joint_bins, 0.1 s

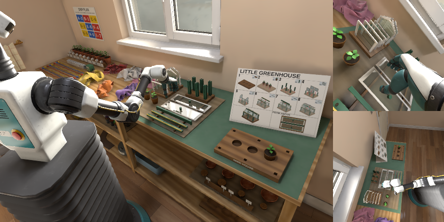R joints 41 9 67 2 -70 7, 651 -328 878, 0 -2 -100, 98 -20 0, 66, tips 15 6 125, 21 87 126, 4 87 126, -12 87 122, -28 90 109. Torso joints 354. Base. Camera -454 -674 1555, 77 27 -58, 24 -96 -13

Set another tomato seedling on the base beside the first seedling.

128 128 128 128 128 128 176 128 128 128 128 128 128 128 128 128 128 128 128 128 128 128 128 130 136 132
